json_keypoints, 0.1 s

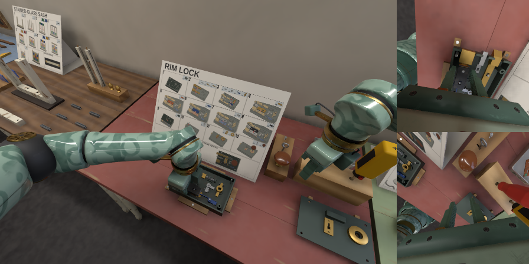R 401 -284 156, 1 1 -100, 51 -86 0, 32. L 423 35 26, 1 0 -100, 90 -43 1, 33. Base. Head 0 48. Camera 164 0 565, 67 0 -74, 0 -100 0
{"right": {"points": [400.0, -284.7, 275.6, 387.3, -261.5, 155.7, 414.1, -306.3, 155.5]}, "left": {"points": [421.9, 34.5, 146.3, 447.2, 23.2, 26.5, 399.0, 46.3, 26.1]}, "base": [0.0, 0.0, 0.000], "head": [0.000, 0.838]}

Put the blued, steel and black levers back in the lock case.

{"right": {"points": [400.0, -284.5, 275.7, 387.3, -261.3, 155.7, 414.1, -306.2, 155.6]}, "left": {"points": [421.6, 34.2, 145.7, 449.0, 21.9, 25.8, 395.7, 47.5, 25.5]}, "base": [0.0, -0.2, 0.000]}
